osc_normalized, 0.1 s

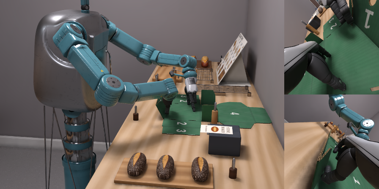R 450 -30 29, 0 37 -93, 1 93 37, 30, tips 16 16 107, 16 78 107, 6 43 74. L 555 64 14, 6 1 -100, -27 96 -1, 64, tips 13 8 124, 13 -97 126, 6 -44 64. Base. Camera 589 -1724 593, -15 95 -28, 99 15 0

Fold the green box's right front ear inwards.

[0.000, 0.003, -0.001, 0.000, 0.000, 0.000, 0.37, 0.000, 0.000, 0.000, 0.000, 0.000, 0.000, 0.000, 0.000, 0.000, 0.000, 0.000, 0.000, 0.000, 0.000, 0.000, -0.01, 0.000, 0.000, 0.000, 0.000, 0.000, 0.000, 0.000, 0.000, 0.000, 0.000, 0.000, 0.000]
